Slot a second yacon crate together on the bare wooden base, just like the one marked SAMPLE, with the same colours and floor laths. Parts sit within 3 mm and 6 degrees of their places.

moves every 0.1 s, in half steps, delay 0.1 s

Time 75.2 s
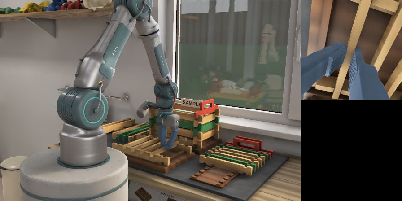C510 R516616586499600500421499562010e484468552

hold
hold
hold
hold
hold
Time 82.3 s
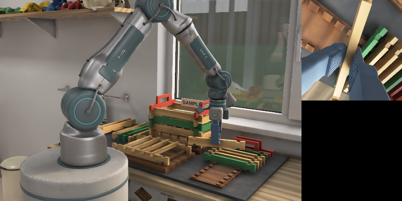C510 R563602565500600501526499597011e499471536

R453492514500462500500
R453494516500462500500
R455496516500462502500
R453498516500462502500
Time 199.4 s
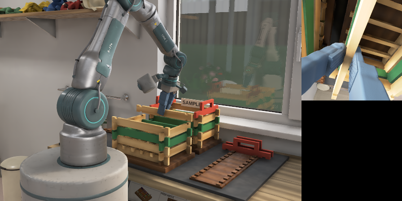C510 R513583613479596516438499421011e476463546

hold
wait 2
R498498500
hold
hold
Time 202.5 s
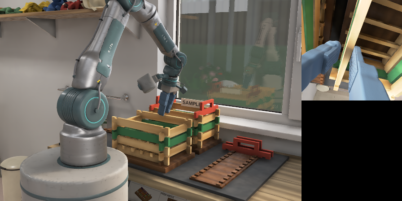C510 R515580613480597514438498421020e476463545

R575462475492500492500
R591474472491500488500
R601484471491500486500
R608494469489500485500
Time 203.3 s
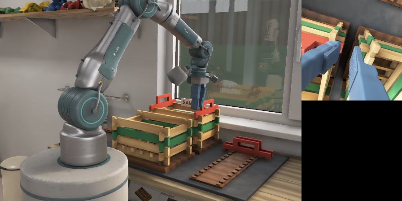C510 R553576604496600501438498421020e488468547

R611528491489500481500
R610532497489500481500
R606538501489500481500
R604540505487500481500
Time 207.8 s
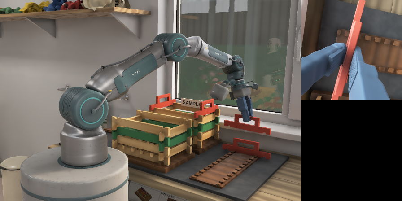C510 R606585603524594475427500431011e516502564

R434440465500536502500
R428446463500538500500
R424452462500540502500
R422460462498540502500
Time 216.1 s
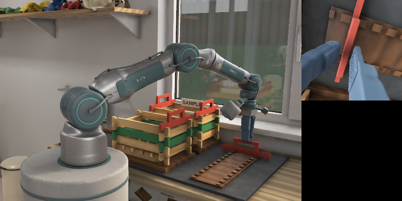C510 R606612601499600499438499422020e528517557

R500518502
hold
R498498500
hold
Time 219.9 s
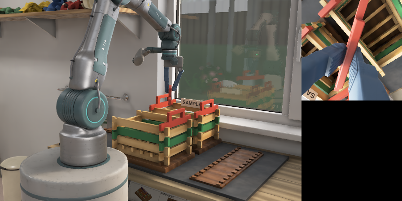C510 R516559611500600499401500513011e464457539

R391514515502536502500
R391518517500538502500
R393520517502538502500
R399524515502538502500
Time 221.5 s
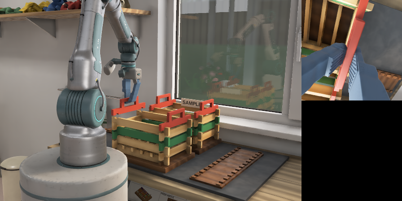C510 R476572617499600500421499562011e454456540

R500518496502500498500
R500516496
R500512496
R500506498
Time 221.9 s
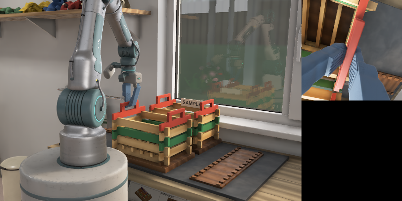C510 R476576617500600501421499562011e454457542

hold
hold
hold
R498498498500500500510
R496498500500500500509
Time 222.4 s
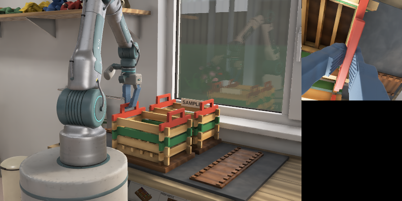C510 R476577617500600501421499562011e454457542

hold
hold
hold
hold
hold
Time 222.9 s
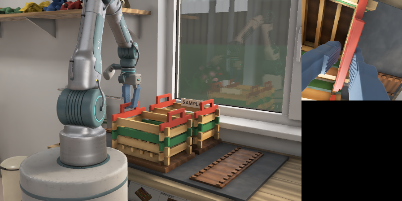C510 R476577617500600500421499562020e454457543

hold
hold
R500496496
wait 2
R500498496
hold
R500492496
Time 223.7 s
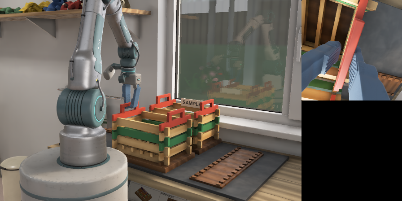C510 R476577617500600500421499562020e454457542

R500466498
R498438494502500500525
R493416478
R488410459500500500540
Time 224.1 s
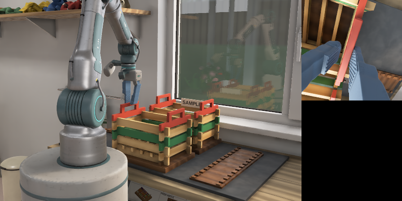C510 R476569617499600501421499562021e452455535

R484420447500500500540
R483436441498500500538
R483454443
R484468451
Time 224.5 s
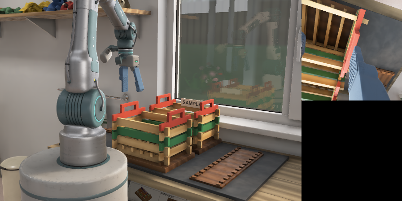C510 R473555608500600502421499562081e449452523

R489484469
hold
hold
hold
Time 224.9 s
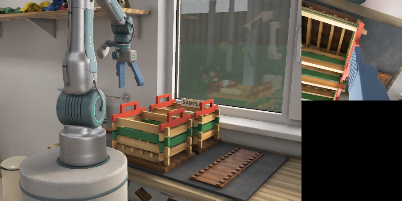C510 R471551601500600501421499562090e447452516

hold
hold
hold
hold
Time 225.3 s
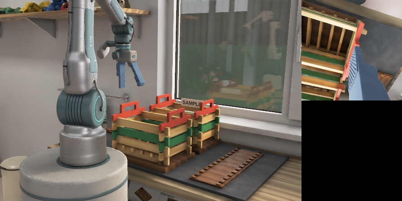C510 R471551601500600500421499562090e447452516

hold
hold
hold
hold
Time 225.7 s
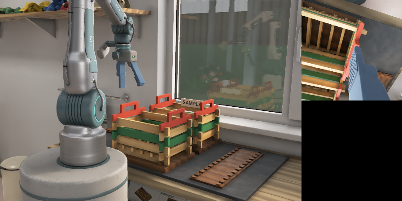C510 R471551601500600500421499562090e447452516

hold
hold
hold
hold
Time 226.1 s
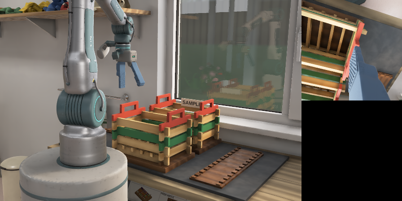C510 R471551601500600500421499562090e447452516

done
